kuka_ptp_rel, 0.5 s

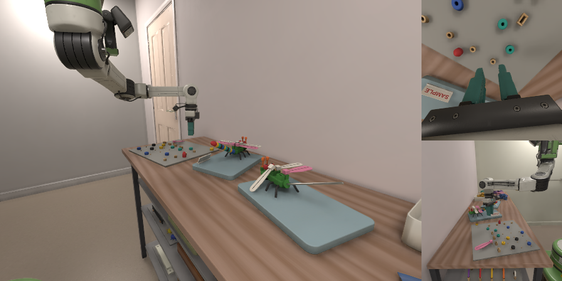R joints -68 73 90 88 -73 -92 15, 792 181 124, -3 2 -100, 57 82 0, 27. Torso joints 517. Base. Camera 306 -750 325, 54 81 -23, 83 -55 -1

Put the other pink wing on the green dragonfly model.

PTP_REL {A1 -5.91, A2 -1.87, A3 -2.62, A4 -10.23, A5 1.61, A6 2.92, A7 -10.19}
